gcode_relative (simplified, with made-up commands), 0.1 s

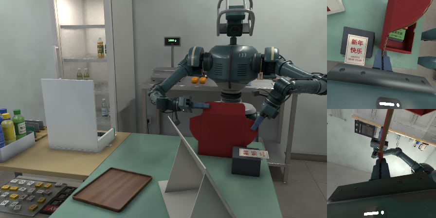R 509 -60 234, -3 100 0, -87 -3 -49, 3. L 516 151 159, 3 -49 -87, -100 -2 -2, 3. Base. Camera 1738 147 559, -91 -31 -26, -32 95 -1

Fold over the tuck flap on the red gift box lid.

T1 G91 G1 X-3.6 Y0.3 Z-3.9 A0.4 B-8.5 C-0.2 S3.2
T2 G91 G1 X0.0 Y0.0 Z0.0 A0.0 B0.0 C0.0 S3.2
